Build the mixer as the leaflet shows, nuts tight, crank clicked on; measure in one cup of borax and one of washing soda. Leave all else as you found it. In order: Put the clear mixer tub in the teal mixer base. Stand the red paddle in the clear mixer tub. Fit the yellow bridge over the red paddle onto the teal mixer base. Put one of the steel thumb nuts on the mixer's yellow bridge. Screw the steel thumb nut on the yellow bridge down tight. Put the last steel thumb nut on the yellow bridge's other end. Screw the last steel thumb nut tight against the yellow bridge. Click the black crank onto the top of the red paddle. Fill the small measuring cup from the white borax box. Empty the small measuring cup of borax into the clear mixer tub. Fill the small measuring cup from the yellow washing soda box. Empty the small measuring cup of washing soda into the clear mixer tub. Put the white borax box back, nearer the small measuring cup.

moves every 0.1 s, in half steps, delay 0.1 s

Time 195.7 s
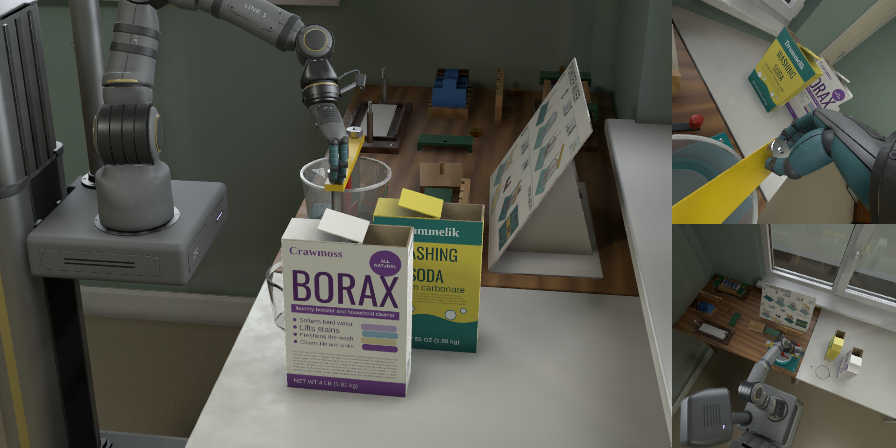C525 R498660651500600500509500400021t514522605i517557605m503555605e420589694

R500500498502654502500e639580519
R501500496502654500500
R501500496502642500500
R501500496502604502500
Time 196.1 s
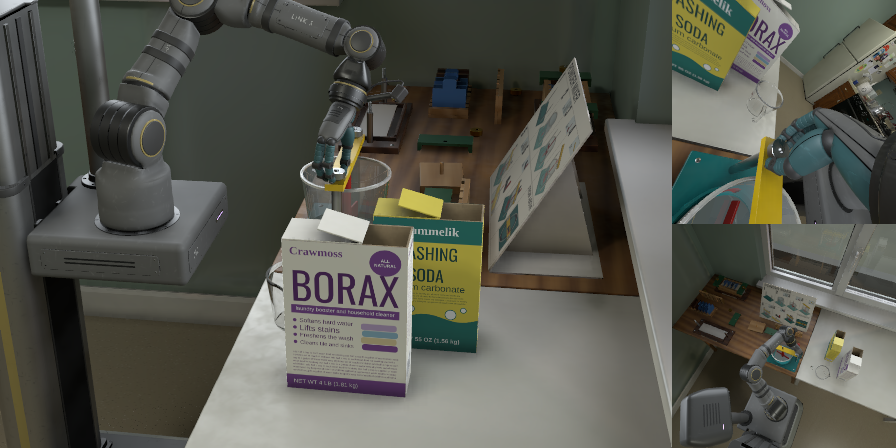C525 R498660651501600500426501433021t514522605i517557605m503555605e445603700

Rt502520493m501495498
hold
hold
R498500498500502500500
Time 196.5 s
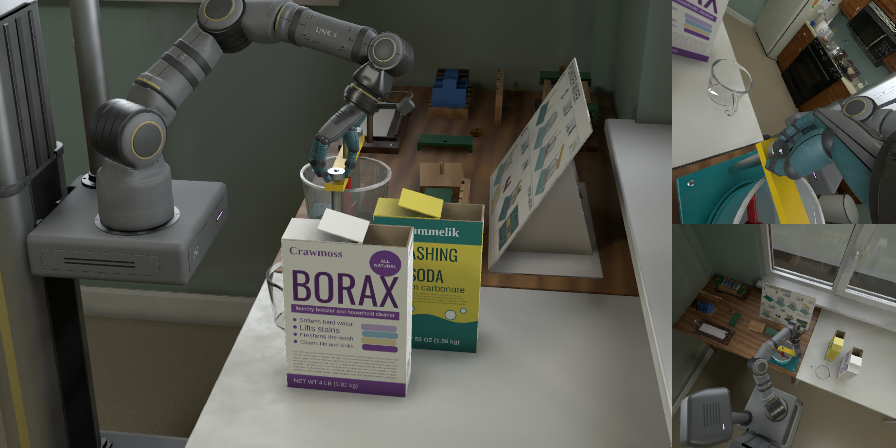C525 R498660651500600500408500462021t513522604i517557605m503555605e451607697

hold
hold
R498498498500492500500t501514496i500491498m500496499
R498498498500476500500t500504499i500497499m500499499
R500498498500438500500t500499500i500501500m500501500e453470516
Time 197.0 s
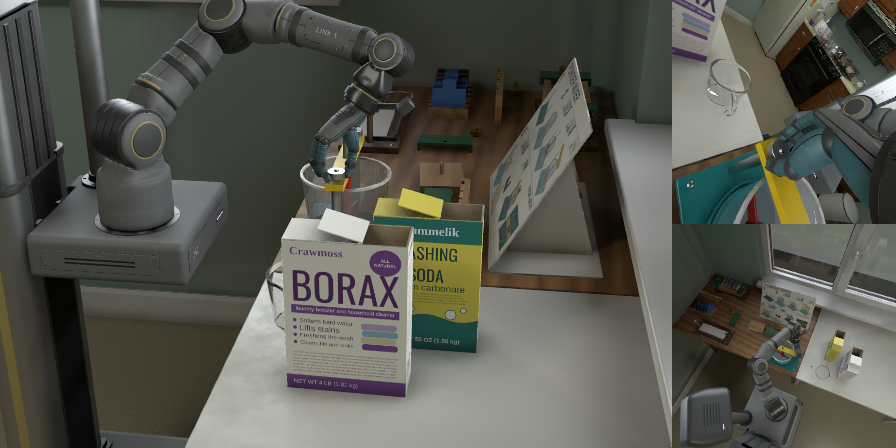C525 R498660651500600500409500459022t513521604i517556605m503555605e451607698

R500498498500398500500t500499500i500502500m500502500
R500498500500368500500t500499500i500502500m500502500
R500498500500352500500t500498500i500502500m500503500e373424500
R502498500500348500500i500502500
